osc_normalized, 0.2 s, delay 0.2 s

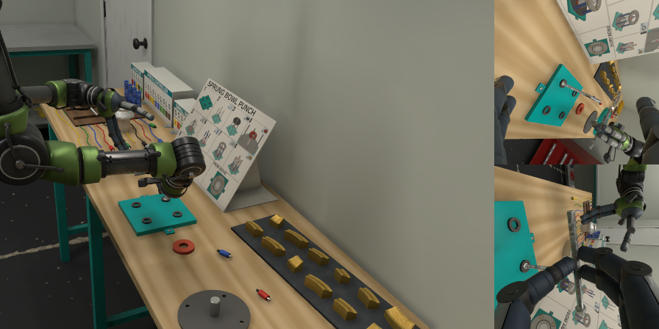R 471 -41 155, -1 96 -27, -3 27 96, 2, tips 0 -10 145, 12 9 146, -12 9 146. L 493 196 166, 49 -62 -61, 43 -43 79, 126, tips 0 75 145, 12 -74 147, -12 -74 147. Base. Camera 57 -1177 783, 47 77 -44, 87 -48 9

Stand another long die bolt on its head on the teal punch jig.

[0.020, -0.018, -0.005, 0.169, 0.222, -0.210, 1.00, 0.000, 0.000, 0.000, 0.000, 0.000, 0.000, 0.000, 0.000, 0.000, 0.000, 0.000, 0.000, 0.000, 0.000, 0.000, -1.00, 0.000, 0.000, 0.000, 0.000, 0.000, 0.000, 0.000, 0.000, 0.000, 0.000, 0.000, 0.000]
